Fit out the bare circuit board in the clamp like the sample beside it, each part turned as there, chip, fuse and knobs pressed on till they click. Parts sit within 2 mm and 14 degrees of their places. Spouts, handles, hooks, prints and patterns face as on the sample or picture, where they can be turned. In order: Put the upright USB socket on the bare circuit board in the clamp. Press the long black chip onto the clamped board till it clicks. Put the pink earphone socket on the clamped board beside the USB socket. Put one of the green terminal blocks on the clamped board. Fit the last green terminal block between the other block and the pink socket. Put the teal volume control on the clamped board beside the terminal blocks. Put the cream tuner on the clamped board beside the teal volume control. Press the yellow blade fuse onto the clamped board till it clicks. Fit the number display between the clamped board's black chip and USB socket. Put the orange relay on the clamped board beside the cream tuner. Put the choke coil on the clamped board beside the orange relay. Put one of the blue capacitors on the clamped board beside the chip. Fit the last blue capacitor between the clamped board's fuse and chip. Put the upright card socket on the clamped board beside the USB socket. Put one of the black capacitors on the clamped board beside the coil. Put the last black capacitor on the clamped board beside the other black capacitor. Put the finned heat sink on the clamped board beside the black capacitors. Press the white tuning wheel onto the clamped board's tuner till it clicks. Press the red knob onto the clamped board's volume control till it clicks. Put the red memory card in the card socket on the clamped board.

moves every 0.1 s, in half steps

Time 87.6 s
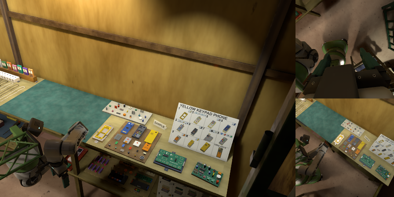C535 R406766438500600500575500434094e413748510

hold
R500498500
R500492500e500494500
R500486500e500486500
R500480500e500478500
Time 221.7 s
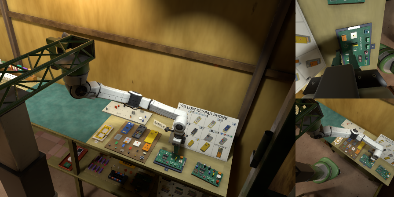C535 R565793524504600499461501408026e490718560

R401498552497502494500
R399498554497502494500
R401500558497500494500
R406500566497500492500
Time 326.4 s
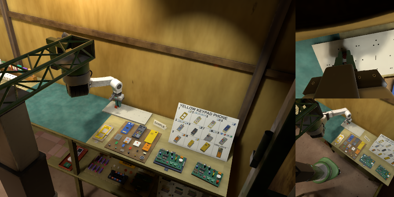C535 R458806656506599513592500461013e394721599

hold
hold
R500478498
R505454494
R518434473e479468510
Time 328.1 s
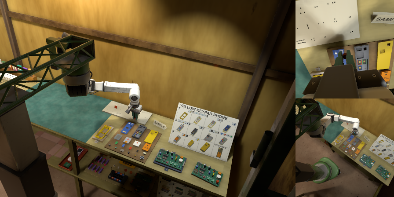C535 R497791597505599513592500461013e410724601

R565498403e577518491
R567496403e582518485
R567496401e586518479
R567498401e588518476
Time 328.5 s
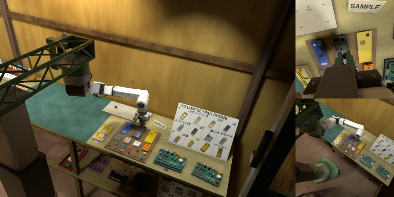C535 R511790577505599513592500461013e428727598

R565498403e589514470
R565498403e589512466
R567496403e592510460
R567498403e592508454
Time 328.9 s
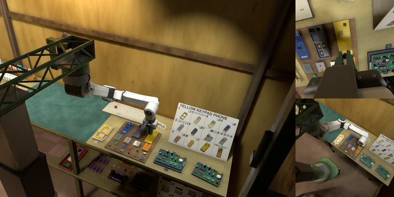C535 R525790556505599513592500461013e447730590

R567498403e591502448
R569498404e591498444
R570498406e590494437
R574498410e588490433
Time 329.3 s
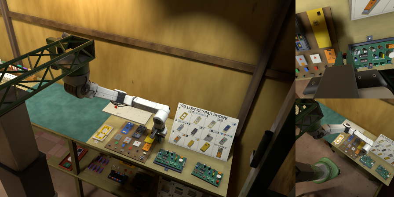C535 R540790536505599513592500461013e466730578

R576498410e585484427
R576500410500502498500e583480421
R576498410e580476415
R578498412500500498500e574472408
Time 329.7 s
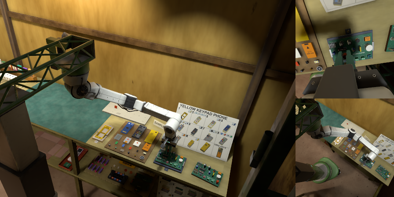C535 R555790517505599513592501460013e484725562

R578500412e569468400
R573508418e561468397
R565516427e549470398
R544526452
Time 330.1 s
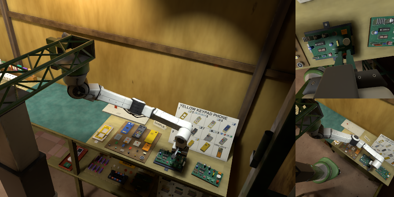C535 R569792501505599513592501461013e497719539

R522532476
R508528495
R504516500500500498500
hold
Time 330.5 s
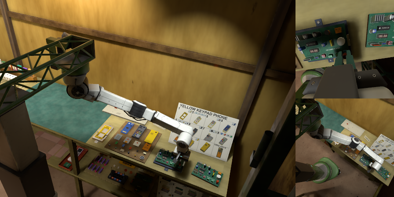C535 R571797499506599513592500461013e498718532

hold
hold
R500504502
R500508500
R500510500
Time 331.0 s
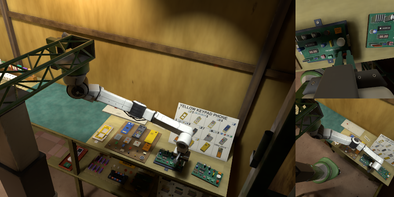C535 R571798499506599513592500461013e498719532

R500510500
hold
hold
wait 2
R500504500
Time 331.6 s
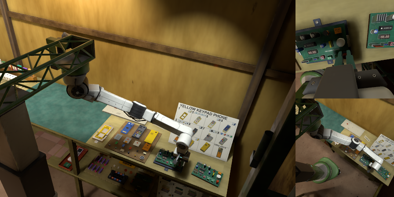C535 R571799499506599513592500461013e498719531

R500508500
R500510500
R500510500
R498514500
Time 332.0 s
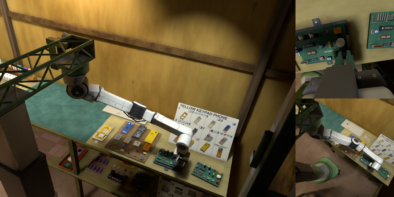C535 R571801499506599513592500461013e498719530

R498518500
R498522500
R498526500500498500500
hold
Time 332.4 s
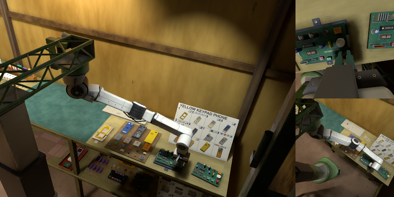C535 R571801499506599514592500461013e498719529

hold
R498514502
R498504502
R498502502
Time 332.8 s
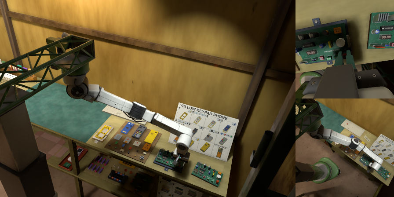C535 R571801499506599514592500461013e498719530

R498500500
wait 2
R500500500500500500510
R500500500500500500504
hold
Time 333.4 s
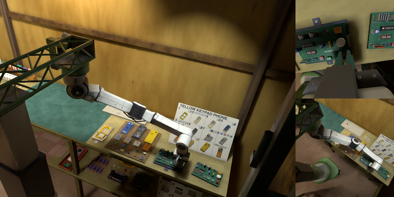C535 R571801499506599514592500461013e498719530

hold
hold
R500500500
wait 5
R500500498
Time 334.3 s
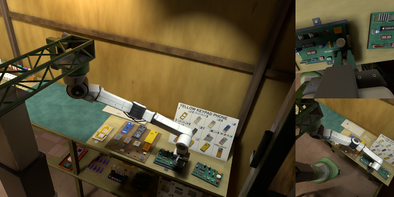C535 R571801499506599514592500461017e498719530

hold
hold
hold
R500478502500502500500
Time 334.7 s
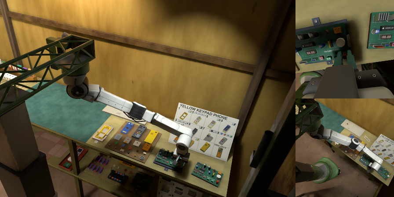C535 R571801499506599514592500461017e498719530

R495458508500506500496
R475454530500512500500
R451466556500520500500e465518605
R433480577500524500500
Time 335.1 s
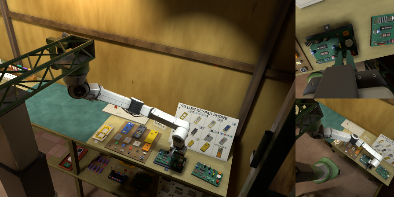C535 R565792507508599513587499451013e494721544

R426492586500526502500
R422500588500526502500
R422500588500526502500e423520600
R422500588500526502500e420512593
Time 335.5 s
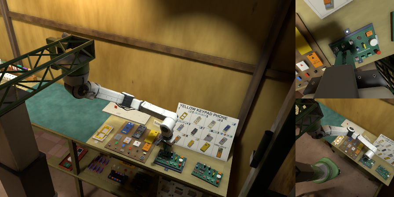C535 R549792525510599511577499436013e479727567

R424500590502528502500e416506587
R424500590502528502500e411504579
R426500590500526502500e409498574
R428500590500526502500e406494570
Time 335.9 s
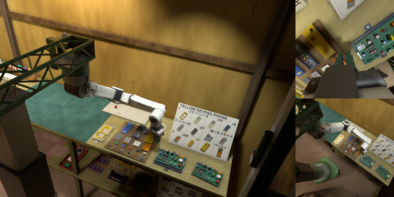C535 R534792544512599509563500422013e461728584

R428500592500528502500e404488564
R428500590500528502500e403482558
R430500592500526500500e403478552
R430500590500526500500e404476546
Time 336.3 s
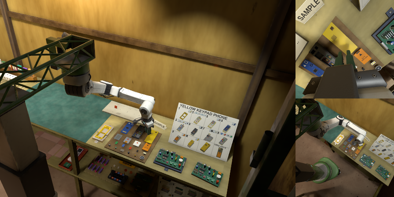C535 R519792563514599507546500411013e441724596

R430498590500526502500e406472538
R430498590500526502500e407470532
R430500592500526500500e409468526
R430500592500526500500e412468520
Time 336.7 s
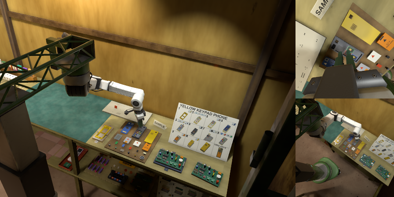C535 R506792580514599504531500405013e421718604

R430500590500526502500e416466515
R430500590500526502500e421466509
R430500590500528500500e425468506
R430498590500528500500
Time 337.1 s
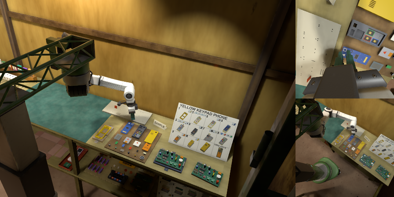C535 R489792602514599501509500400013e404711606

R430498590500526500500
R430498592502526500500
R430500590502528500500
R430500590500528500500e460480495
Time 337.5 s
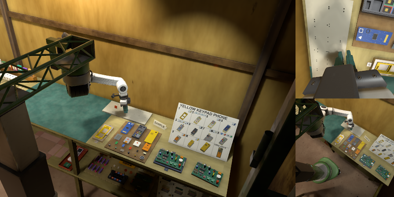C535 R477792618514599499492500400013e391707605

R430500590500526500500
R430500590500526500500
R430502590500528502500
R434506585502526500500
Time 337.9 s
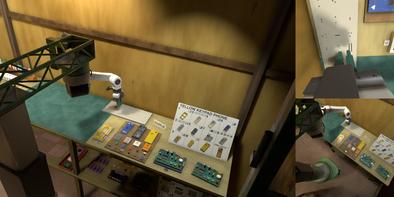C535 R460792640513599495471500404013e386705604

R441514573502522500500e498504498
R459526551500518500500e508510499
R479532528500514500500e514514499
R493526509
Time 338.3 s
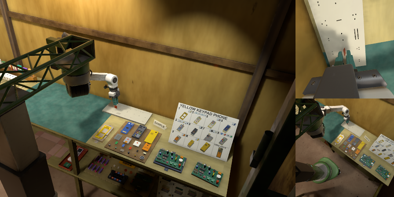C535 R453797649513599494460500408013e387708603

R498514502
hold
R500502500
R500500500
hold
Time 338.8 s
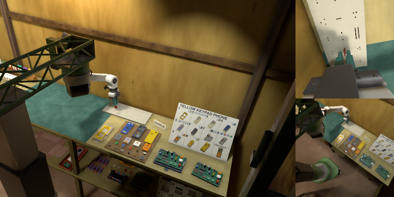C535 R453799650513599494460500408013e387709603

hold
R500518500
R500534500502498500500
R500530498
